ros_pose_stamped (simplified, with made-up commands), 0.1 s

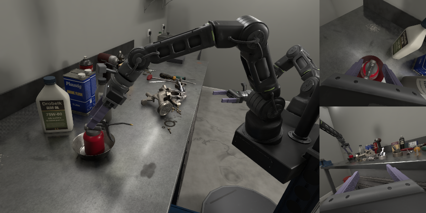R 463 5 904, 23 97 2, 97 -23 1, 95. L 269 815 1043, 18 55 -81, 95 -32 0, 68. Camera -344 930 1426, 75 -46 -47, -48 -87 8
right_pose: {position: {x: 0.4634, y: 0.0049, z: 0.9041}, orientation: {x: -0.545, y: -0.437, z: -0.562, w: 0.443}}
right_gripper: {position: 0.0952}
left_pose: {position: {x: 0.2689, y: 0.8155, z: 1.0427}, orientation: {x: -0.773, y: -0.555, z: -0.248, w: 0.180}}
left_gripper: {position: 0.0676}

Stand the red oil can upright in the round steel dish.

left_pose: {position: {x: 0.2675, y: 0.8100, z: 1.0844}, orientation: {x: -0.773, y: -0.555, z: -0.248, w: 0.179}}
